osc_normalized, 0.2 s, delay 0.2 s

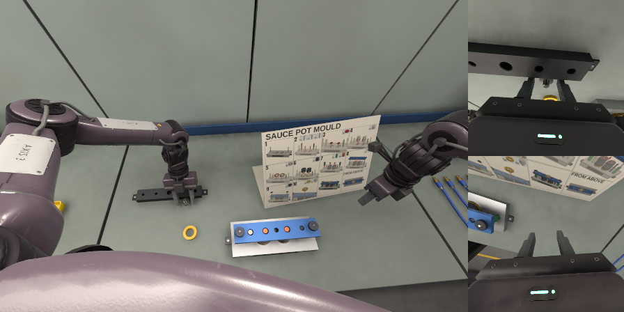R 451 -330 1033, 0 0 -100, 65 -76 0, 44. L 376 261 879, -40 -13 -91, 29 -96 0, 46. Base. Camera 128 15 1584, 57 13 -81, 21 -98 0

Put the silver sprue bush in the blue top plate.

[0.000, 0.000, 0.000, 0.000, 0.000, 0.000, 0.20, 0.000, 0.000, 0.000, 0.000, 0.000, 0.000, 0.71, 0.000, 0.000, 0.000]
